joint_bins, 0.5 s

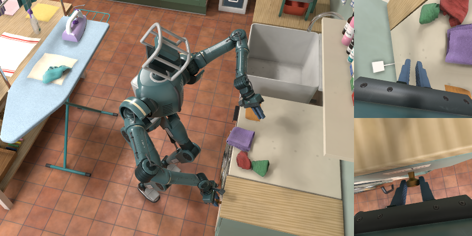R joints 92 40 -123 91 -108 36 38, 558 -188 761, 39 19 -90, 44 -90 0, 29. L joints 130 57 -123 123 64 -57 -19, 524 224 1041, 74 -7 -67, -66 5 -75, 14. Torso joints 334. Base. Camera 872 -925 2458, -38 48 -79, 78 62 0

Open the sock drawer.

130 143 126 150 110 131 141 0 128 128 128 128 128 128 128 32 128 128 128 128
